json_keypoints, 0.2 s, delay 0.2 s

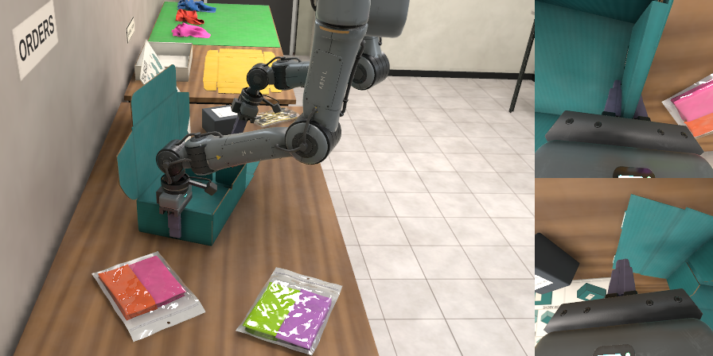R 310 -350 88, 32 3 -95, -27 96 -7, 0. L 389 117 28, 0 0 -100, 15 99 0, 13. Base. Camera 79 1286 863, 7 -87 -49, -99 -10 5
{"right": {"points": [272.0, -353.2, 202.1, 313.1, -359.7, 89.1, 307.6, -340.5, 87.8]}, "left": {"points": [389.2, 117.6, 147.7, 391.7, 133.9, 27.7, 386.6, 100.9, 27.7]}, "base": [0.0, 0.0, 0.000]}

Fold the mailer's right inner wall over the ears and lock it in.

{"right": {"points": [251.7, -336.5, 178.3, 296.9, -351.0, 67.6, 297.1, -330.6, 66.9]}, "left": {"points": [404.6, 144.4, 148.4, 407.2, 158.3, 28.5, 401.4, 131.0, 28.4]}}
